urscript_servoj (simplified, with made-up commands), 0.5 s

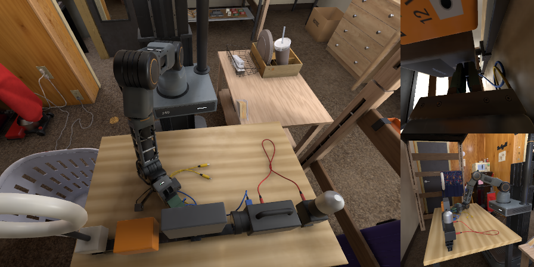R joints 17 60 104 -47 -79 -78, 623 -32 60, 88 48 1, 0 1 -100, 10. Torso joints 419. Base. Camera 785 2 667, -59 11 -80, 18 98 0
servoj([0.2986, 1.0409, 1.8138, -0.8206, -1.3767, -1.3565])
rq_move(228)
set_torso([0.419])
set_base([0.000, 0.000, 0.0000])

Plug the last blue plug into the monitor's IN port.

servoj([0.2947, 1.0323, 1.8329, -0.7999, -1.3802, -1.3706])
rq_move(255)
set_base([0.001, 0.000, 0.0006])
